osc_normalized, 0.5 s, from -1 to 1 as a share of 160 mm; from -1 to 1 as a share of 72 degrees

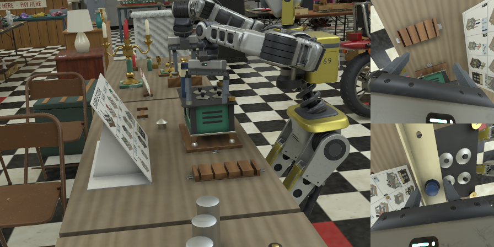R 421 -3 272, 0 -9 -100, -100 0 0, 52. L 382 242 219, 9 15 -98, 87 -50 0, 109. Base. Camera 575 1597 596, -9 -94 -32, -99 11 -6

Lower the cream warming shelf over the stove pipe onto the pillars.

[0.001, 0.002, -0.124, 0.002, -0.005, 0.001, 0.24, 0.000, 0.000, 0.000, 0.000, 0.000, 0.000, -1.00, 0.000, 0.000, 0.000]
